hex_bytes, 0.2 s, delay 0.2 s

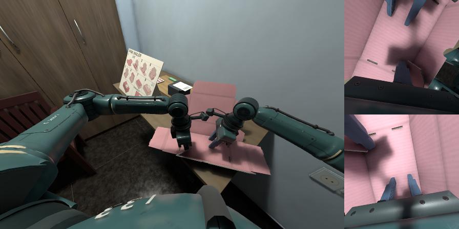R 176 423 304, -28 96 7, 24 0 97, 32. L 60 416 276, 20 98 -6, -1 -6 -100, 0. Base. Camera 440, 0 65 76, 100 0 0

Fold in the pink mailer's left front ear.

800800800800800800B467F17417D77E285D7C2FFF800800800
